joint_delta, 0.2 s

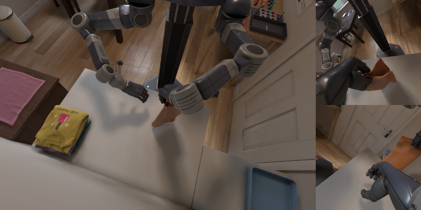R joints 80 73 -102 105 114 -61 -71, 366 -192 869, 2 18 -98, 10 98 18, 44, tips 15 17 124, 21 76 125, 4 76 125, -13 77 122, -27 80 109. L joints -5 103 -92 40 129 -111 -111, 483 -32 1057, 11 3 -99, 95 28 12, 1, tips 15 -41 122, 21 -58 125, 4 -57 125, -13 -52 122, -27 -54 109. Torso joints 547. Base. Camera 753 -114 1615, -41 4 -91, -7 99 7

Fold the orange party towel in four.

R499502500502497502503501t500500500i500500500m500499500r500500500l500500500 L479501484504492478436499t501489496i500509497m500504498r500500500l500500500 B500500500
